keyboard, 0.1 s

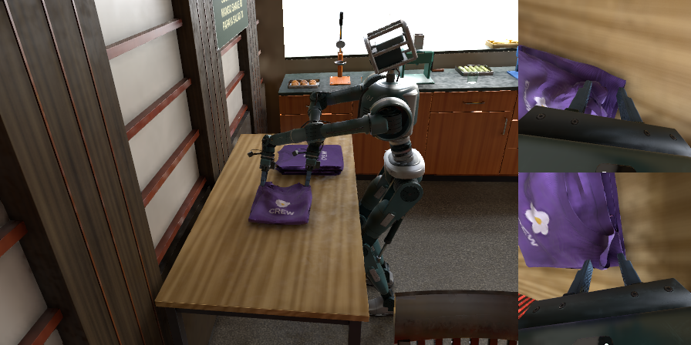R 162 968 1715, -22 90 -37, 10 39 91, 46. L -52 971 1746, -22 90 -38, 12 41 91, 46. Base. Camera 1811, -3 46 89, 100 7 0

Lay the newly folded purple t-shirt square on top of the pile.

R> d1 r2 w7 i2 l1 L> d1 r3 w7 i2 l1
